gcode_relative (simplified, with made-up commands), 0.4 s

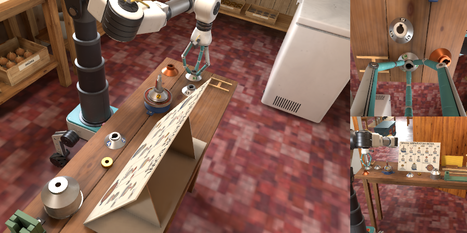R 528 27 34, 0 0 -100, -87 50 0, 28, tips 0 -20 199, 18 10 199, -17 11 199. Base. Camera 750 -942 715, -20 69 -70, 92 38 11

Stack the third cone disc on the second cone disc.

G91 G1 X-6.4 Y-25.0 Z93.3 A0.2 B0.0 C0.5 S12.6
M100 (thumb) 0.0 4.3 -1.1
M100 (index) -5.3 -2.5 -2.0
M100 (middle) 4.8 -3.5 -1.8
